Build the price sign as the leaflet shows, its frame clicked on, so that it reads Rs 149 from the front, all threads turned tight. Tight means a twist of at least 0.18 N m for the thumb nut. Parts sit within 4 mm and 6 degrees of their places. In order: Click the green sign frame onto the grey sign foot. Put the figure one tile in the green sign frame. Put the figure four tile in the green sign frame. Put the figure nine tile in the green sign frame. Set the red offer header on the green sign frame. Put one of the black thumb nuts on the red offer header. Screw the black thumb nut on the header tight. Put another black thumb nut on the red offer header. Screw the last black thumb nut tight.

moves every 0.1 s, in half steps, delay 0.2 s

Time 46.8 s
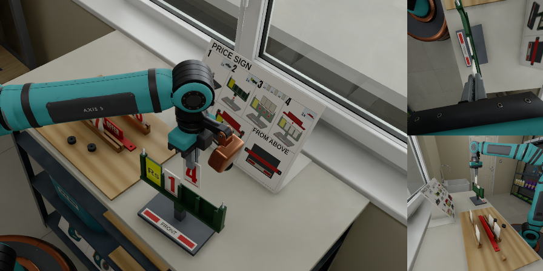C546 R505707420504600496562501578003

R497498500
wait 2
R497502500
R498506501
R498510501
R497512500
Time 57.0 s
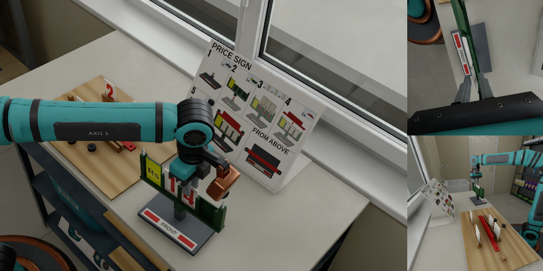C546 R505730420501600499562500579020

R497492500
R497468500
R494440502499500498500
R482416516499502493500
R467412536500502487500
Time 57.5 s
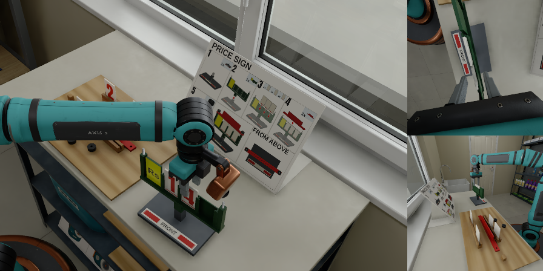C546 R505727420501600500562500578036

R447424562504502476500
R432444582508502468500
R423462595512502460500
R420474598513502459500
R418484602517502463500
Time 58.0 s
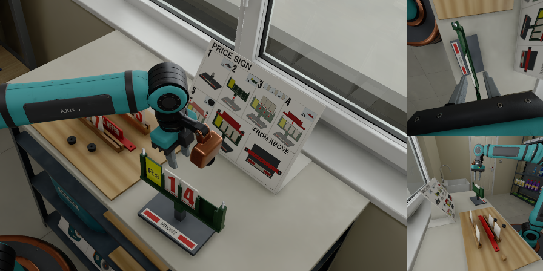C546 R496712431516599502562489577036

R416488603519502472503
R411494604518500484500
R408498603516500495500
R405502603512500503500
R405506603513500507500
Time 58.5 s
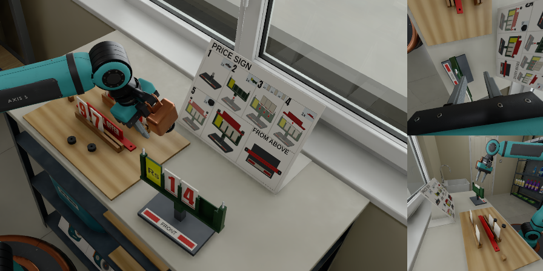C546 R478709453537592512559467574039

R405510602512500508500
R406514603512500508500
R405516602512500508500
R406520603513498510500
R406524599510498512500
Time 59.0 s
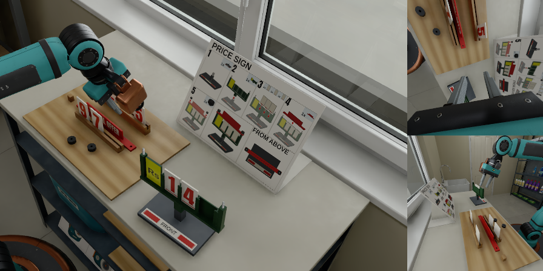C546 R458711476533592519560463571039

R405530598506500516500
R405534595496500522500
R405542591487502530500
R407550585477502534500
R411560580472502534500
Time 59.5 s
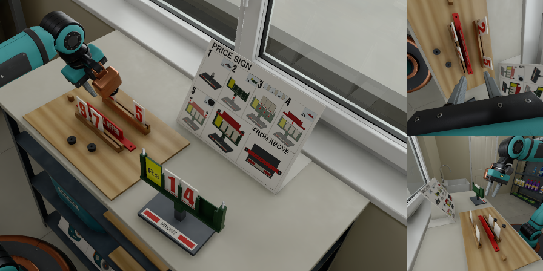C546 R438717497524595522564468569039

R421576570471502530500
R434588558475502524500
R457588536483502517500
R476576518490500510500
R490548504
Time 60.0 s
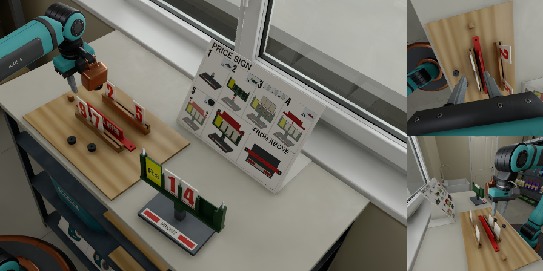C546 R421732513503600503570496571039

hold
R499506499
hold
hold
hold
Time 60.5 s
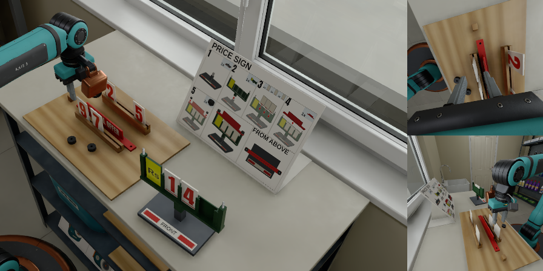C546 R419740515500600500570500571039

hold
R500498497
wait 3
R500516497500500500492
R500534497500500500483
R500548500
R500546500
